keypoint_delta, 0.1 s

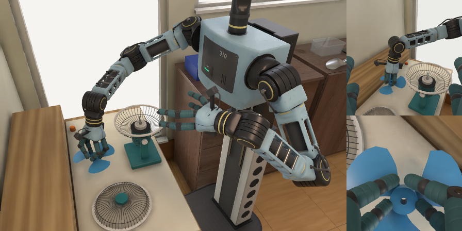R -293 775 792, -12 97 -23, -89 0 46, 5, tips 18 -13 127, 19 8 126, -19 21 131, -19 -22 130. L 24 458 659, -77 15 62, 63 4 77, 112, tips 19 66 131, 19 -66 131, -19 -66 131, -19 66 131. Base. Camera 883, 1 59 81, 100 -2 0

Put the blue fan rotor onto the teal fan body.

R499497500497500501505500497t500499501i500500500m500485495r500514496 L500500500 B500500500
